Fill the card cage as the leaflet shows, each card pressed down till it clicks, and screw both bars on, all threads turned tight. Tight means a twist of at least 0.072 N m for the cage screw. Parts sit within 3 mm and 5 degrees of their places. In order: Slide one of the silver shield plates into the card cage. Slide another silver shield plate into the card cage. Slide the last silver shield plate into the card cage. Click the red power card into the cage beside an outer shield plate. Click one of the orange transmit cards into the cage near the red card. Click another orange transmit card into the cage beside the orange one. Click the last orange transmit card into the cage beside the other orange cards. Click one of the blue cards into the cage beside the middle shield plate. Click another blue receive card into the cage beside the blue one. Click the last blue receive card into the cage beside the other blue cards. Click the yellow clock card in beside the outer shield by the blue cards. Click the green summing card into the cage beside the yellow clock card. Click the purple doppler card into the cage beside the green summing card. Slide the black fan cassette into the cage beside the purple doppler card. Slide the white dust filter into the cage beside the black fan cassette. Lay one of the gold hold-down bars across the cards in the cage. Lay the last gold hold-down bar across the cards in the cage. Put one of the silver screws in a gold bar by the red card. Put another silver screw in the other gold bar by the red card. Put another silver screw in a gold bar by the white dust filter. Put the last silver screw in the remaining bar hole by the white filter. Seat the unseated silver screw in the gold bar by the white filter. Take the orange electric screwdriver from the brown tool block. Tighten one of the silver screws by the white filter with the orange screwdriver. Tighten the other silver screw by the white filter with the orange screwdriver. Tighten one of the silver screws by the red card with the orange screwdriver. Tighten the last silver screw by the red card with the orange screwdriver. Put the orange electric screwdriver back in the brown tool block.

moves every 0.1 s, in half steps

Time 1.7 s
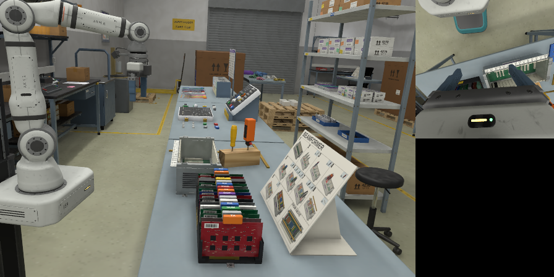C514 R437541570500600500515500599110e350477536

hold
R500494500
R500482500e500482500
R500468500e500464500
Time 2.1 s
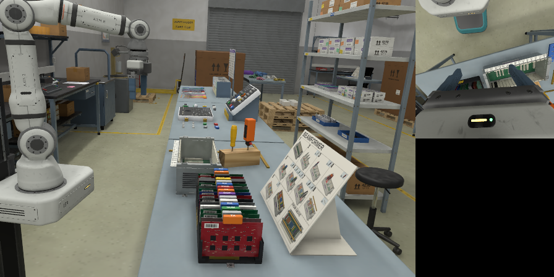C514 R437538571500600500515500599110e350475536

R500456500e500456500
R500446500e500458500
R500450500e500458500
R500456500e500458500
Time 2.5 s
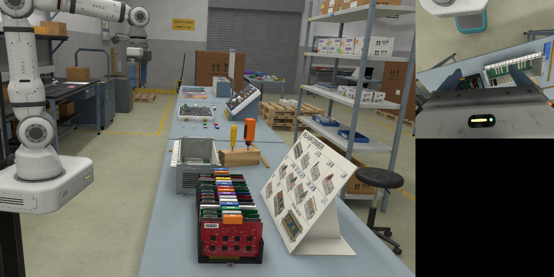C514 R437528570500600500515500599110e350466536

R500460500e500458500
R500460500e500458500
R500462500e500458500
R500470500e500458500
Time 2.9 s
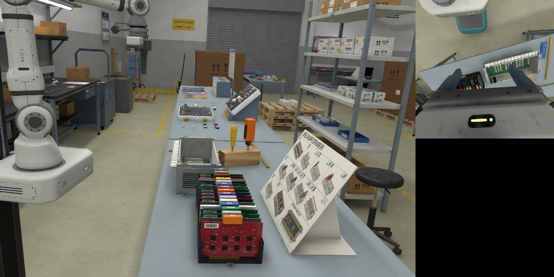C514 R437519570500600500515500599110e350457536

R500486500e500474500
hold
hold
hold
hold
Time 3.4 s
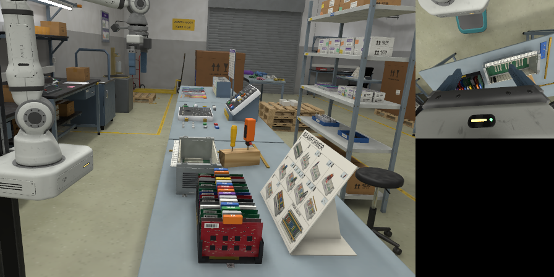C514 R437518570500600500514500599110e350453536

hold
B499500504
B498500513
B498500525
B497500539
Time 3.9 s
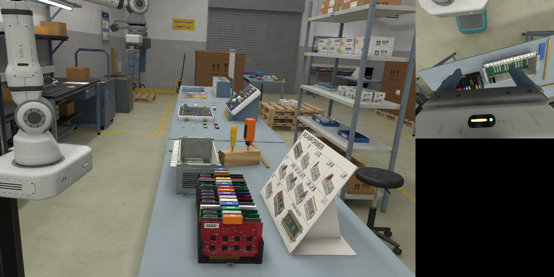C514 R436518572500600500513500599110e349453536

R500500502 B496500552
R498500502 B495500565
B494500577
B493500587
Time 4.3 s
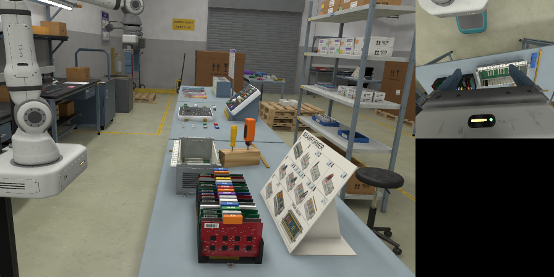C514 R429518583500600500501500600110e347453537

B492500596
R498498502 B492500604
B493500611
B491499613
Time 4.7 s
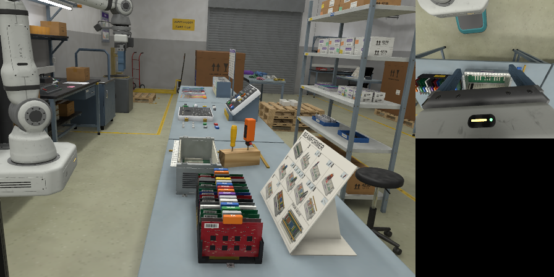C514 R416518599500600500483500599110e344453539

R499500496500498500500 B490498616
B491500616
B492500616
B488496608
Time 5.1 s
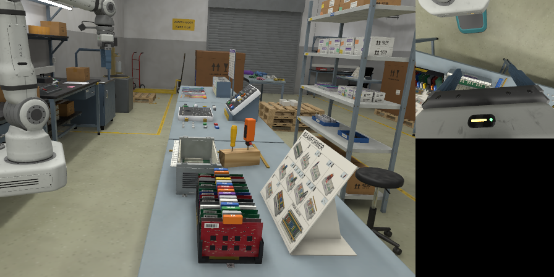C514 R393519619500600499456501590110e341453541

B489497602
B493502593
B494501585
B492496570
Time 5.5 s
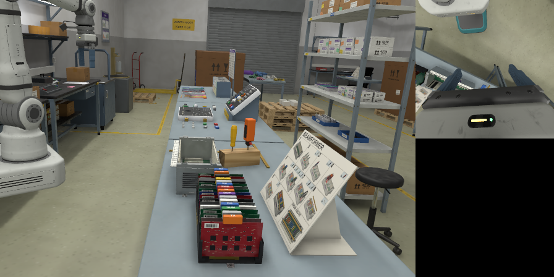C514 R371519630500600499437501578110e337453540

B495497564
R502498499 B498499555
B496497542
R504498495500502500500 B497495530
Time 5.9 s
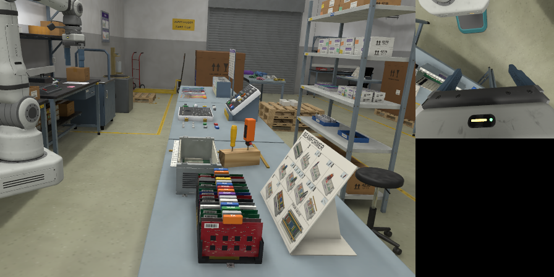C514 R357519633501600499427501569110e335453540

B499497519
hold
R501504509
hold
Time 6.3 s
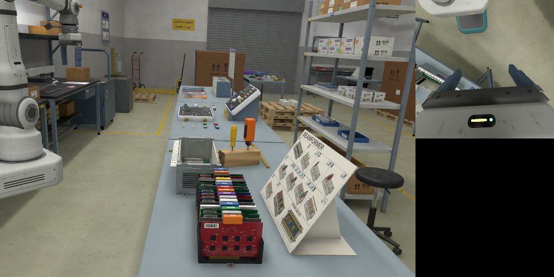C514 R355518632501600499426501568110e335453541

hold
hold
hold
hold
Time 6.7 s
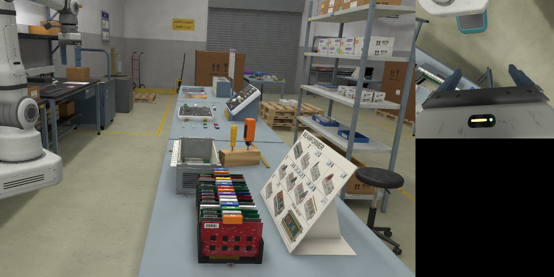C514 R355518632501600500426501567110e335453540

hold
hold
B500500500
B503500498
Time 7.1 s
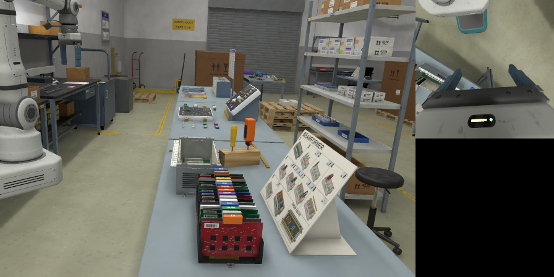C514 R355518631501600500426501567110e335453540

B509500495
B516500489
B522500485
B529500482
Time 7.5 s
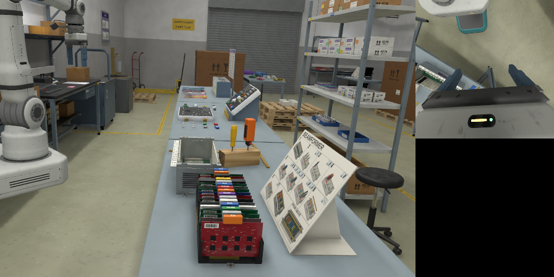C514 R360518634501600500428501569110e340453545

B535500479
B539501476
B544501472
R500500500 B548500466
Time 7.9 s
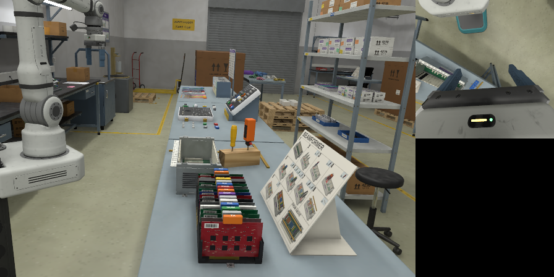C514 R380518645501600500432501573110e352453556

B550500463
B551500461
B552499460
B552499459
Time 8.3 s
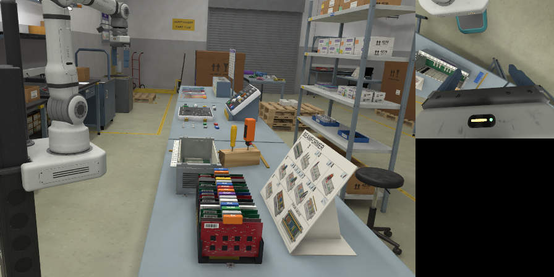C514 R405518656501600500439501579110e370453569

R503500500 B551498459
B548498459
B545497463
B542497468
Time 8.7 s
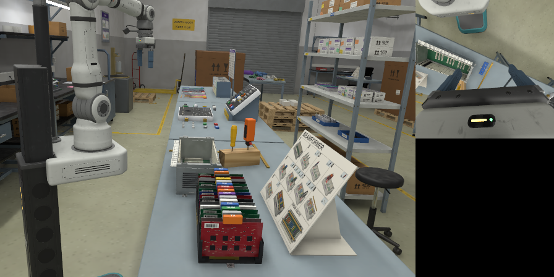C514 R431518663500600500447501585110e387453581

B537497474
B531497480
B526496486
B519495495
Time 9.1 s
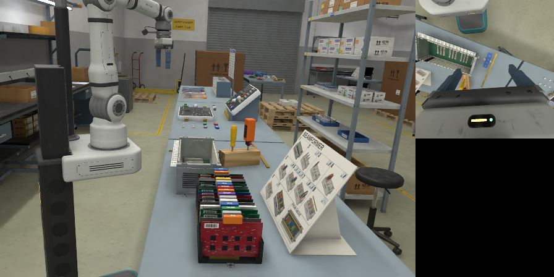C514 R450518666500600500454501589110e400453588

R498500499 B512495501
hold
hold
hold
